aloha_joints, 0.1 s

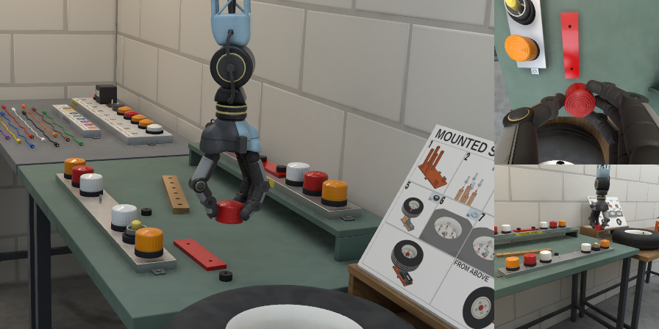R joints 36 68 -1 107 8 4 -28, 502 -341 985, 0 -1 -100, 96 -28 0, 48, tips 0 -31 174, 30 26 176, 0 40 179, -30 25 176. Torso joints 933. Camera -478 -1518 1448, 64 73 -24, 76 -65 5
[0.631, 1.192, -0.022, 1.875, 0.140, 0.071, -0.490, 0.32, 0.000, -0.031, 0.174, 0.030, 0.026, 0.176, 0.000, 0.040, 0.179, -0.030, 0.025, 0.176, 0.933]

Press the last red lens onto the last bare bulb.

[0.588, 1.178, -0.012, 1.975, 0.154, -0.006, -0.466, 0.22, 0.000, -0.001, 0.163, 0.030, 0.014, 0.172, 0.000, 0.008, 0.170, -0.030, 0.013, 0.172, 0.933]
